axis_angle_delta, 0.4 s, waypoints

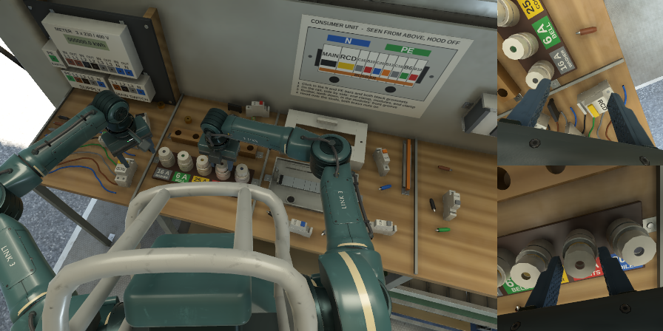R 526 -31 71, 1 0 -100, -40 -92 0, 44. L 530 196 166, 0 0 -100, -47 88 0, 70. Base. Camera -1 -48 943, 50 -6 -86, -14 -99 -1

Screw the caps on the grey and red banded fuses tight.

right position: 0.0 0.0 0.0; rotation: -0.01 0.01 1.00 39.1; gripper: 0.4
left position: 0.0 0.0 0.0
